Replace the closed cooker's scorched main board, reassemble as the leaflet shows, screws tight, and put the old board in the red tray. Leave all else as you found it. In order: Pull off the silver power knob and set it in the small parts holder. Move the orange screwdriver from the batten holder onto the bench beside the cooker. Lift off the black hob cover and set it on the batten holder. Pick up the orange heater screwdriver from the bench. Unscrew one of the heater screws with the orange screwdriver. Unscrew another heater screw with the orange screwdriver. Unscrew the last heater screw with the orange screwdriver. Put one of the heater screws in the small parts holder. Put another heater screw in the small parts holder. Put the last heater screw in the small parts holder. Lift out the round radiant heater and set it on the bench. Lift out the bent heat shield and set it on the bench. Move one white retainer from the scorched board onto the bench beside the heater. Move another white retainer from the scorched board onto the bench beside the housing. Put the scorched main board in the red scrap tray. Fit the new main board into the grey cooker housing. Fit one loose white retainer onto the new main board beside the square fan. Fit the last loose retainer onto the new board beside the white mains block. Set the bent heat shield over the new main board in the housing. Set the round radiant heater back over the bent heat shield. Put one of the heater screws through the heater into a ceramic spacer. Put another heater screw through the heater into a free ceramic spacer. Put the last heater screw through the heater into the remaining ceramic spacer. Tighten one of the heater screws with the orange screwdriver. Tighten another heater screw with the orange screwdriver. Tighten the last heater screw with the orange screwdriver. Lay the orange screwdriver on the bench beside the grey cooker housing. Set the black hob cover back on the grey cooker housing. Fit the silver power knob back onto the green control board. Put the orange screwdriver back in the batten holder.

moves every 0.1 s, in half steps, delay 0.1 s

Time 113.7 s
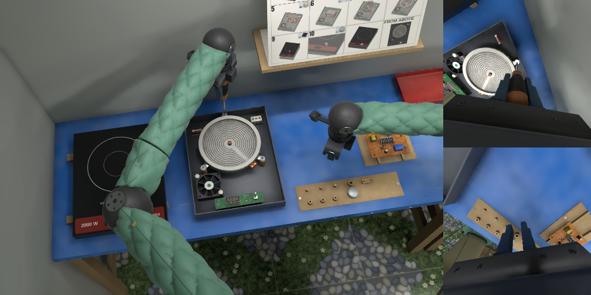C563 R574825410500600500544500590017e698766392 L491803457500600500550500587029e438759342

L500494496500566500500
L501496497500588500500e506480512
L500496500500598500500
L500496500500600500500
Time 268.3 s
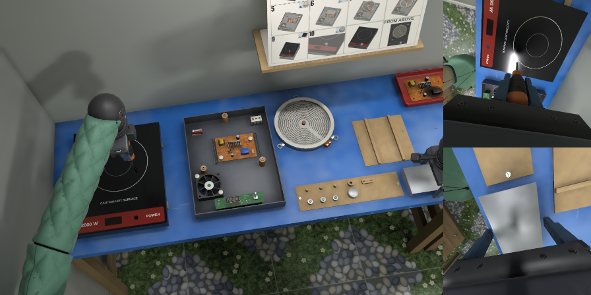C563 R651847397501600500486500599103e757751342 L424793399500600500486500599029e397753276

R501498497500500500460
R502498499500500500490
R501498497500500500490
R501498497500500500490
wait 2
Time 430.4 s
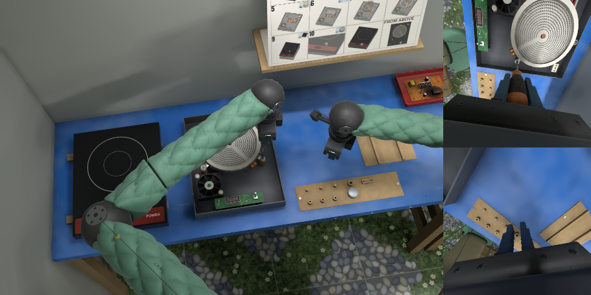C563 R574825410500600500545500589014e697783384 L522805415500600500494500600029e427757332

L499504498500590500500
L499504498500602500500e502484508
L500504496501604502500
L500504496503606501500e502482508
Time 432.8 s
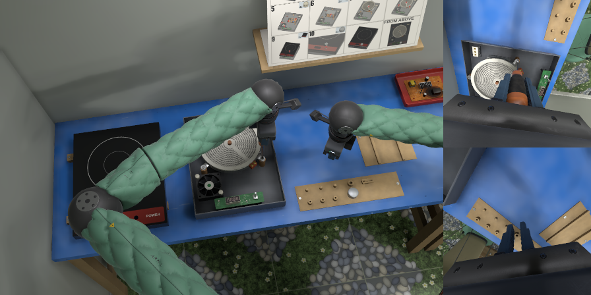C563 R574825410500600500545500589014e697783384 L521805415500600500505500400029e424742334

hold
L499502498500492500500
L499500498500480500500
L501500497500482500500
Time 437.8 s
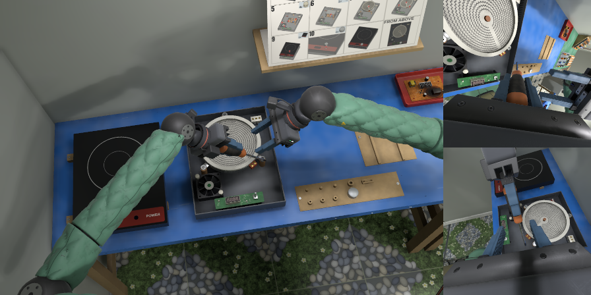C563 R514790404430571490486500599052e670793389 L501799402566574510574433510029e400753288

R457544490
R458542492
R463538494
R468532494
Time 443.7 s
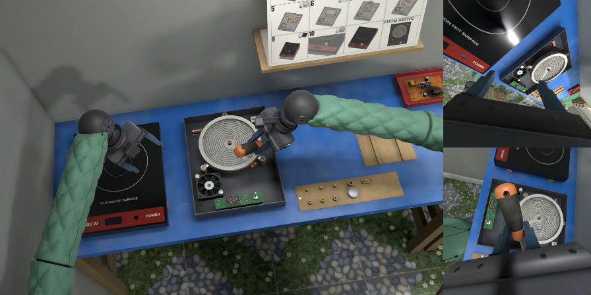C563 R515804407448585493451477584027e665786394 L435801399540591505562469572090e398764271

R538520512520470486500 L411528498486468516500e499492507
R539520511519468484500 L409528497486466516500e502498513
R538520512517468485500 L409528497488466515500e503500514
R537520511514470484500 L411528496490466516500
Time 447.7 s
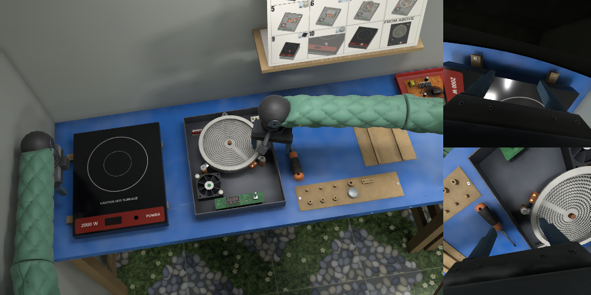C563 R525826417500600500402500521090e654769403 L367833397500600500487500599090e399764274

R419496487503536501500
R418498488503538501500
R420498489501538502500
R419496490500536500500
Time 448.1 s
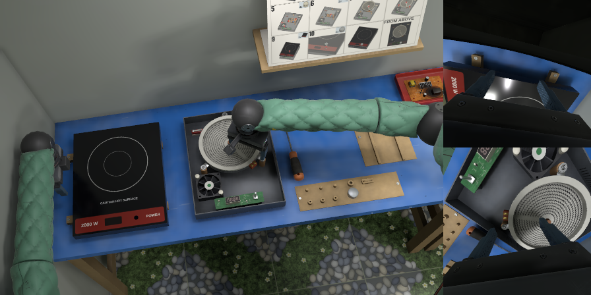C563 R508826415500600500412500547090e636772402 L367833397500600500487500599090e399763274

R418496488500536500500e401516481
R418496488501538502500
R419498487501538502500
R420496489503536501500
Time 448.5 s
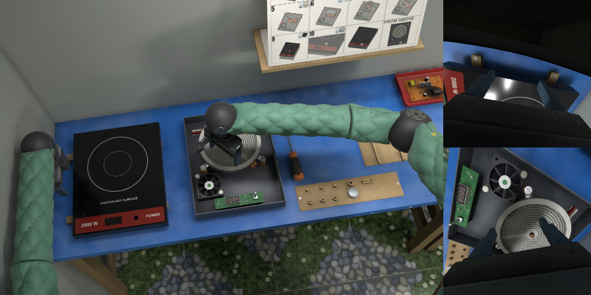C563 R490826413500600500428500569090e618774399 L367833397500600500487500599090e399763274

R419496487503536501500
R419496487501538502500
R420496489501538502500
R418496488501538502500e396500458
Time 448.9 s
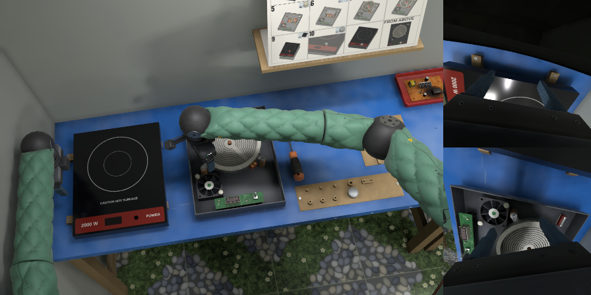C563 R472826410501600500449500586090e601774395 L367833397500600500487500599090e399763274

R419496490501536502500e396498454
R419498487500536500500e392492450
R425500489502536499500e398488449
R434508489503532501500
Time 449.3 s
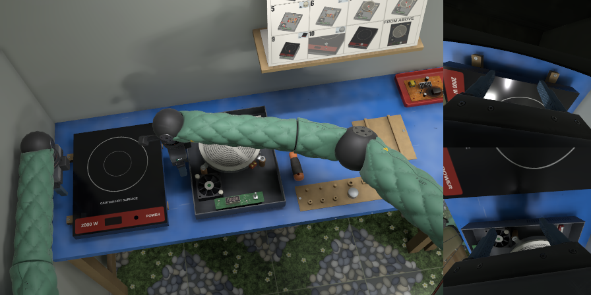C563 R455827408501600499474501597090e582773387 L367833397500600500487500599090e399763274

R456522493501520502500
R481528498501510502500
R497520499
hold
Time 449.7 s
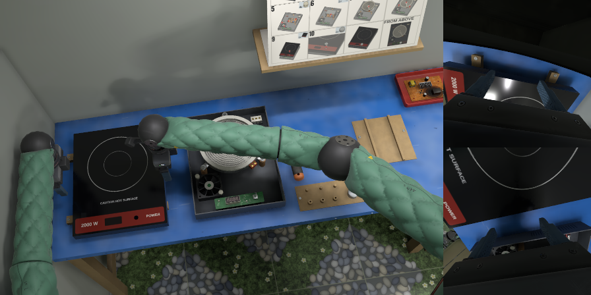C563 R446832407501600500487500599090e571773381 L367833397500600500487500599090e399764274

hold
hold
hold
hold
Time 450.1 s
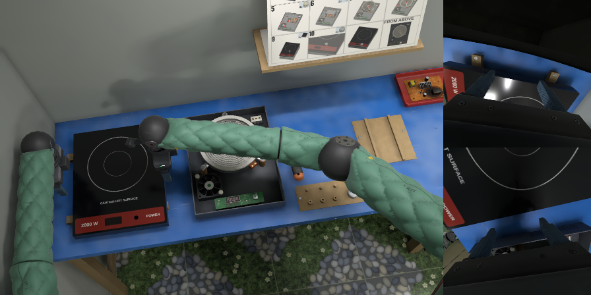C563 R446832407500600500487500599090e571774380 L367832397500600500487500599090e399764274

R502518499 L504518498
R501540502500498500500 L504538498
R500550500 L504550498
R500544500 L502544499
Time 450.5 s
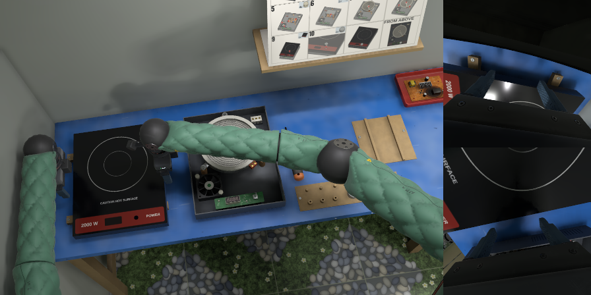C563 R446838408501600500486500599090e570775379 L367838397500600500487500599090e400765274

R500536496 L504536498
R498526496 L508524498e514514527
R496512496 L513510498
R492502497 L513500500
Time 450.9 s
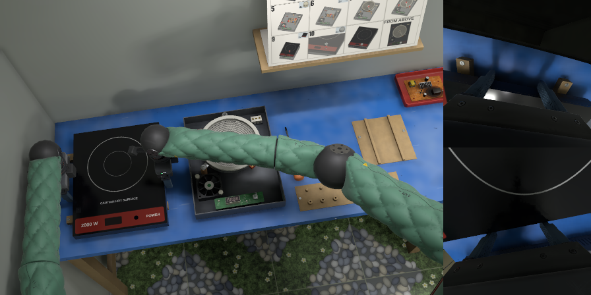C563 R445846407501600500486500599090e569777376 L367846397500600500487500599090e401768276

R492498497 L515498499500498500500
R489496496 L514496502
R488496495 L517496503
hold
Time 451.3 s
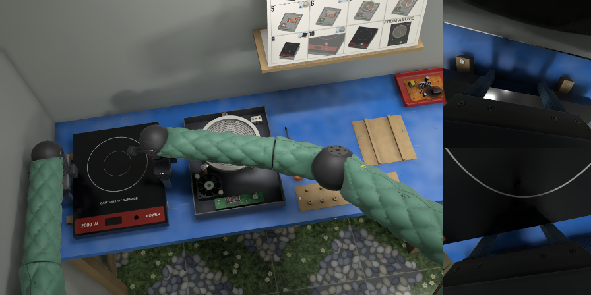C563 R444846408501600500486500599090e567777375 L368846397499600500486500599090e401768275

hold
R490488494 L517488503
R490476494 L517476503
R489454492 L517456503
R491434491 L519438502
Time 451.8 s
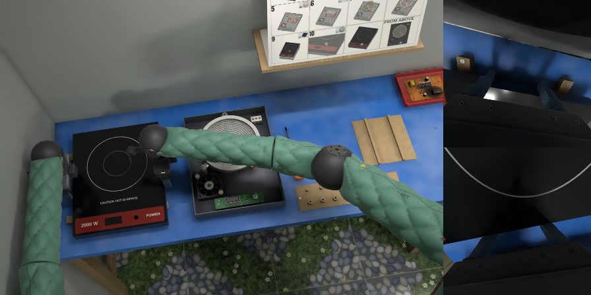C563 R444846408501600500486500599090e567776376 L368845397499600500486500599090e401768275

R491418491e471472492 L519422502
R494414492 L521416503
R503422492 L530424505
R514434497 L542438508
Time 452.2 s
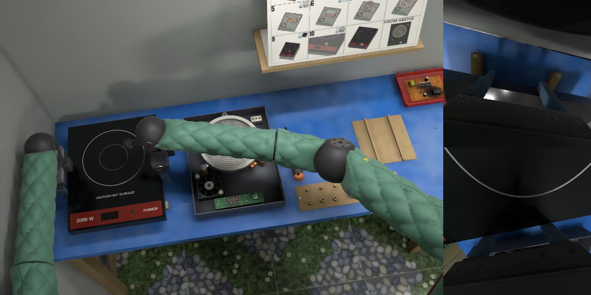C563 R445833408501600500486500599090e569773379 L368832397499600499486500599090e399763273

R537452502 L563456513
R556468505 L585472517e507506523
R573480508 L601484518
R581486506 L610486518
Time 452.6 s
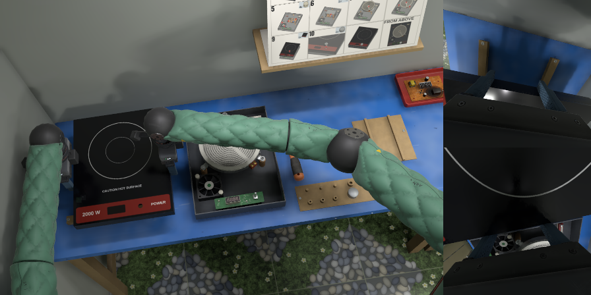C563 R454824409501600500486500599090e579772386 L378824398499600499486501599090e398761273

R586488506 L615490518
R583490505e562520516 L612492517
R582490508e563520513 L610492518
R584490507 L612492517
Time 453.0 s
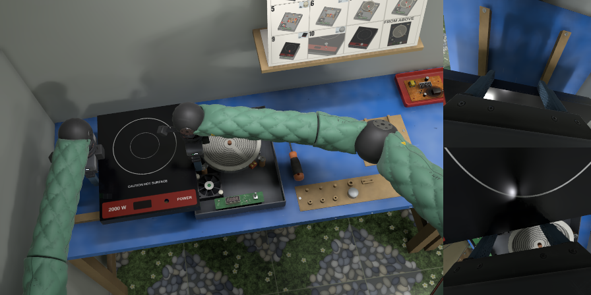C563 R473824412501600501486499599090e598776393 L397824401498600499486501599090e399764274

R582490508 L612492517
R585490509 L613492519
R582488508 L612492517e523524545
R584488507 L612492517e523522546
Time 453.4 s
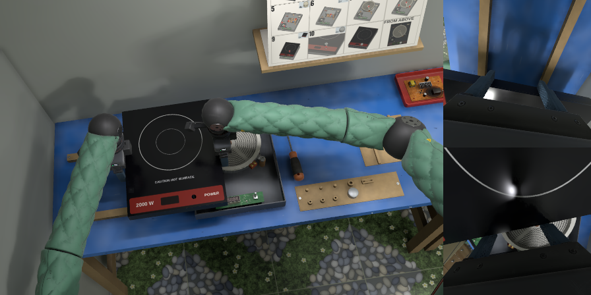C563 R493824415501600501486499599090e618779397 L416824405499600499486501599090e402767279

R585488509 L614492516
R585490509e567512500 L613490519
R585490509 L615492518
R582492508 L612492517
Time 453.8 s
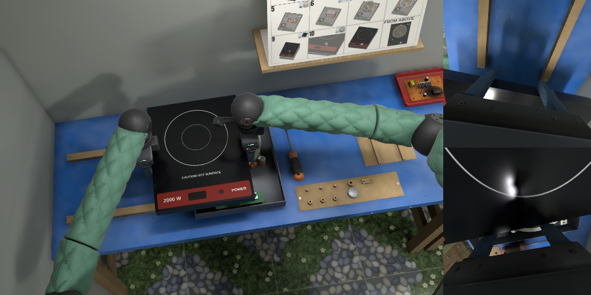C563 R513824419501600501486499599090e637781399 L436824408499600499486501599090e405771285

R580492507 L609494516
R574496505 L602498516e533526553
R546510502 L574512509
R517526498 L546526506
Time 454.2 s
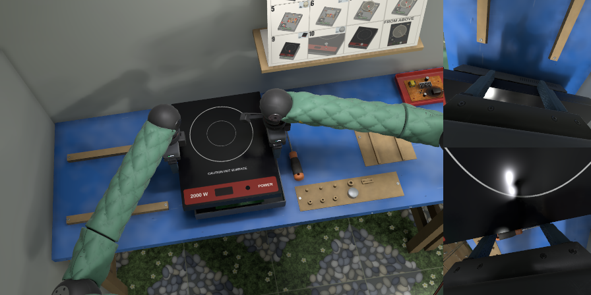C563 R531824421501600501486500599090e655781398 L455824411499600499486501599090e410776293

R497538495 L526538503
R490534494 L520536503
R490518494 L519520502
hold
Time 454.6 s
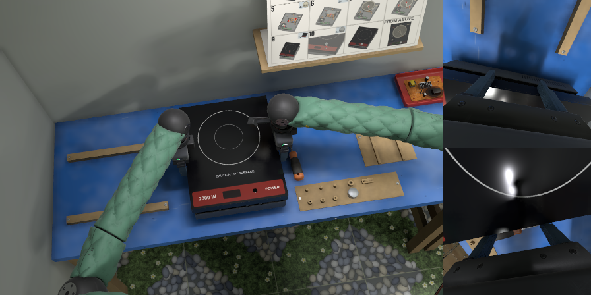C563 R535833422502600501486500599090e658784396 L459833411499600499486501599090e412779294

hold
L519490502
hold
hold
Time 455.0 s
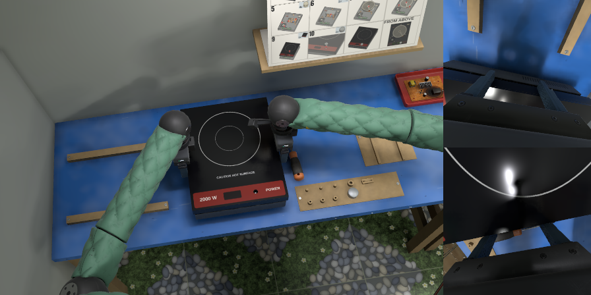C563 R535834422501600500486500599090e659784396 L459834411499600499486501599090e412780294

R488500495 L517500503504500498500
R488508495501500502500 L517508503
R490510494 L519510502
R490506494 L519506502
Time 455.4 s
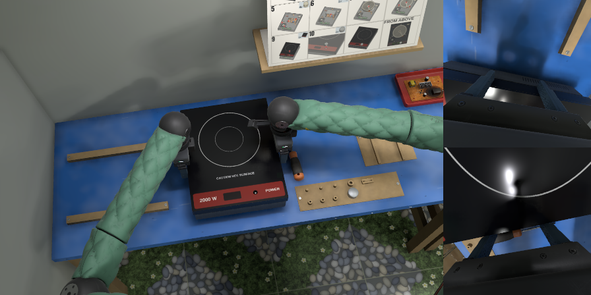C563 R535836422502600501486499599090e658785395 L459836411499600499486500599090e413781294

R490504494500500504500 L519504502
R488504495 L517504503
R488502495 L516504501
R488500495 L516504501
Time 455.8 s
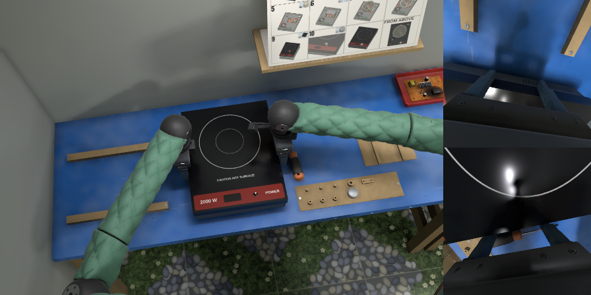C563 R535839422501600501486499599090e659786395 L459839412499600500486500599090e413782293

R488500495
hold
hold
R500500496 L507500501
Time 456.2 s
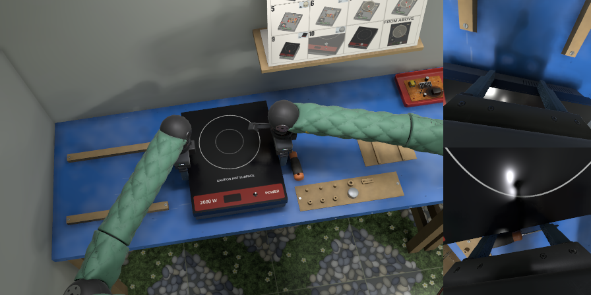C563 R535839422501600501486499599090e659786395 L459839412499600500486500599090e413782293

R510496497 L497496499
R513474498 L495476498
R513448500500498500460 L492448497e493480508
R514434493500492500460 L487424493
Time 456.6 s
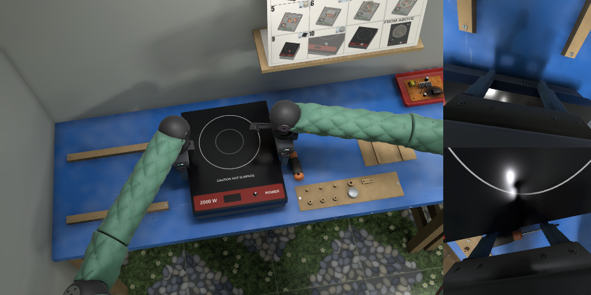C563 R536838422500600501486499599090e660786395 L458839412500600500486500599090e413782293

R521442485500486500460 L475416486
R533466477500474500466e521488501 L452424475
R545484473499466498500e534494496 L430436468
R547496469499462498500 L433452469
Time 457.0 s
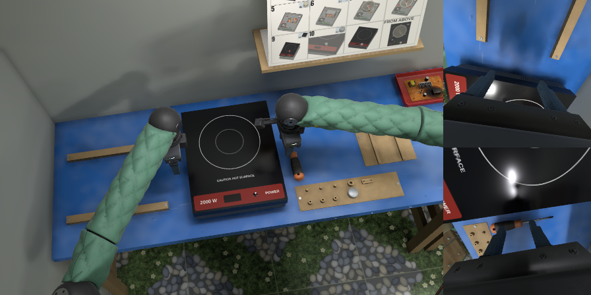C563 R540828420500600501476499597050e665781396 L452823409500600501486499599090e408774290

R547498469500462500500 L452468477
R550498470500460500500 L474480488
R553498471500460500500
R550498470497462499500
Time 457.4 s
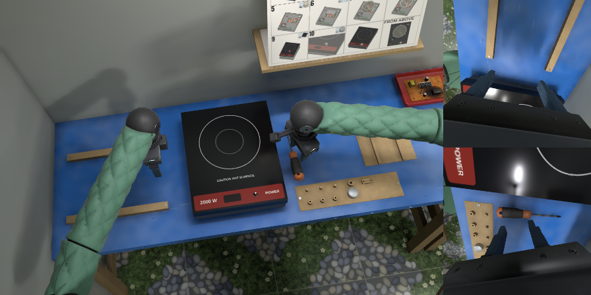C563 R550827413500600502449499586046e675779395 L441816404500600501486499599090e404769283

R546498468497462499500
R546496468500462500500
R549496468500462500500
R549498468499462498500
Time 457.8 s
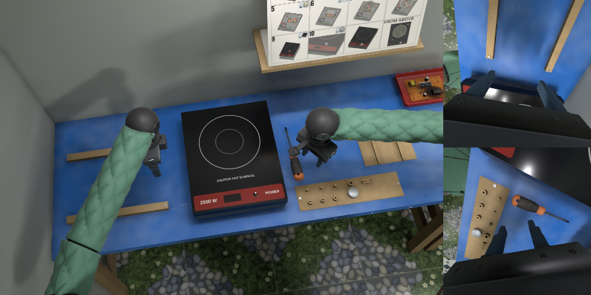C563 R560827407500600501427499568046e686776393 L441816404500600500486500599090e404769283

R550498470499462498500
R547498469498462501500
R549498468498462501500
R549498468500462500500
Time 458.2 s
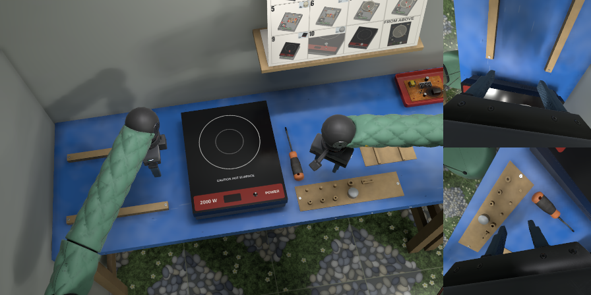C563 R570827401500600501411499545046e696772390 L441816404500600500486500599090e404769283

R549498468500462500500
R547498469499462498500
R549498468499460498500
R547498469500462500500
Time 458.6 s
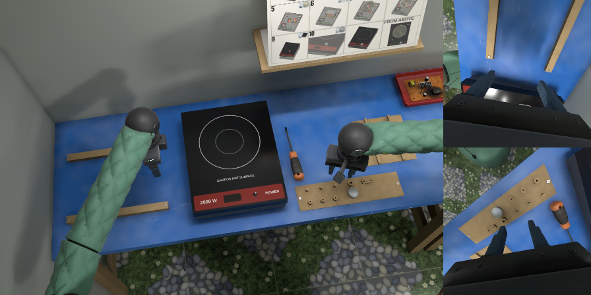C563 R580827395500600501402500519046e706769387 L441816404500600500486500599090e404769283

R547502469498464501500
R539516476498470501500
R530532480500476500500
R519542488500486500500
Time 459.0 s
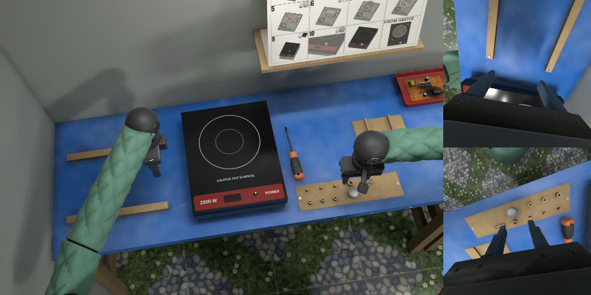C563 R589829389499600500400499493046e715766382 L441816404500600500486500599090e404769283

R510542493500494500500
R505530497
hold
R502498499500500500500
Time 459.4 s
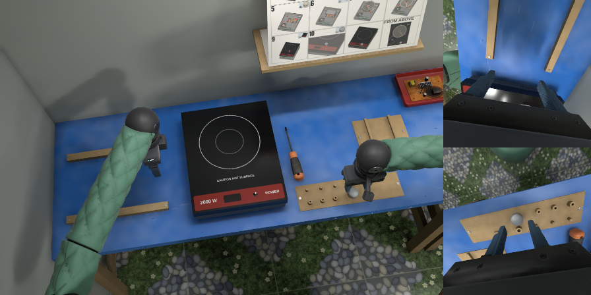C563 R591837387500600500401500486046e716768380 L441816404500600500486500599090e404769283

hold
R502500499
R502518499
R502538499
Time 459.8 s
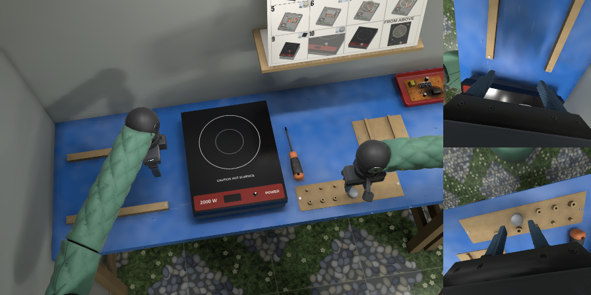C563 R591838387500600500401500486046e716768380 L441816404500600500486500599090e404769283

R502544499
R501540497
R503532496
R503524496
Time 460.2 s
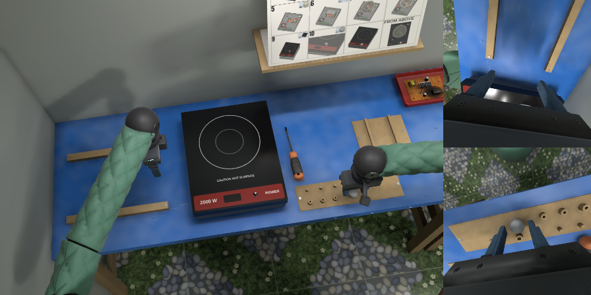C563 R591847387500600500401500486046e716772379 L441816404500600500486500599090e404769283

R502512499
hold
hold
R502498499500500500460
R502498499500500500460
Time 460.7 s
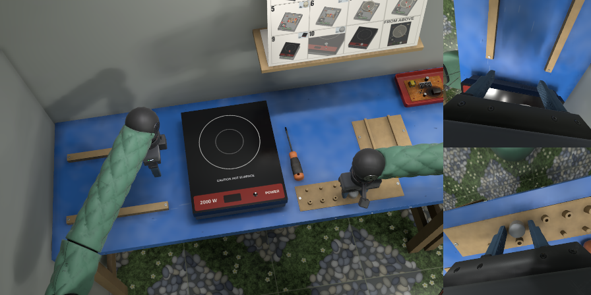C563 R591850387500600500401500486046e715773378 L441816404500600500486500599090e404769283

R502498499500500500460
R502496499500500500465
hold
hold
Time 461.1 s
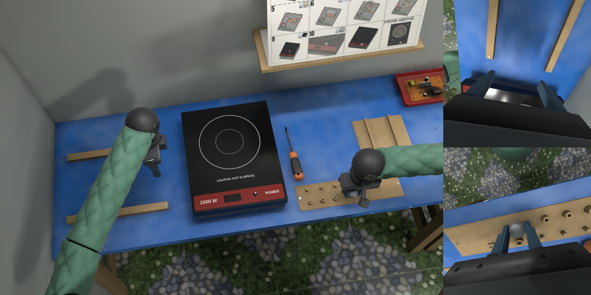C563 R591850387500600500401500486031e715773378 L441816404500600500486500599090e404769283

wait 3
R502466499
R501434497
R494416496
R487420496
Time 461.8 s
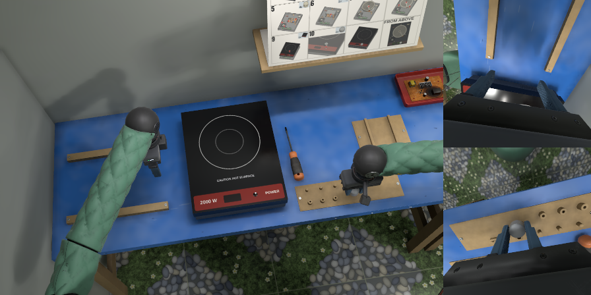C563 R591843387500600500401500486031e716771379 L441816404500600500486500599090e404769283

R474424497
R462436497
R448444495
R434454493
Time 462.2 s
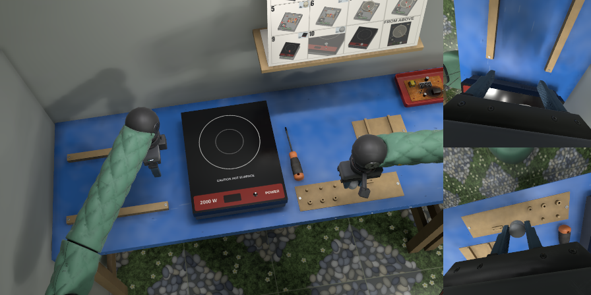C563 R586828387500600500401500486031e711767384 L441816404500600500486500599090e404769283

R420466493
R409478492
R399488491
R394492489
